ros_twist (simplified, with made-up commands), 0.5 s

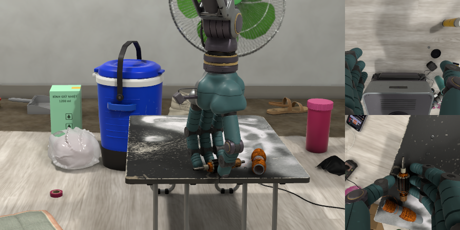R 202 -839 314, 0 0 -100, 37 -93 0, 39, tips 0 -35 232, 37 32 235, 0 32 235, -37 32 235. L 651 -32 479, 0 0 -100, 0 -100 0, 202, tips 0 120 232, 37 -117 234, 0 -117 234, -37 -117 234. Camera 394 519 799, -6 -96 -26, -100 5 1

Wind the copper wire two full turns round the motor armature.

right_twist: {linear: {x: 0.000, y: 0.000, z: 0.000}, angular: {x: 0.00, y: 0.00, z: 0.00}}
right_gripper: {position: 0.015}
right_thumb: {thumb_x: 0.000, thumb_y: 0.021, thumb_z: -0.013}
right_index: {index_x: 0.000, index_y: -0.004, index_z: -0.005}
right_middle: {middle_x: 0.000, middle_y: -0.004, middle_z: -0.007}
right_ring: {ring_x: 0.000, ring_y: -0.005, ring_z: -0.005}
left_twist: {linear: {x: 0.000, y: 0.000, z: 0.000}, angular: {x: 0.00, y: 0.00, z: 0.00}}
left_gripper: {position: 0.202}
left_thumb: {thumb_x: 0.000, thumb_y: 0.000, thumb_z: 0.000}
left_index: {index_x: 0.000, index_y: 0.000, index_z: 0.000}
left_middle: {middle_x: 0.000, middle_y: 0.000, middle_z: 0.000}
left_ring: {ring_x: 0.000, ring_y: 0.000, ring_z: 0.000}
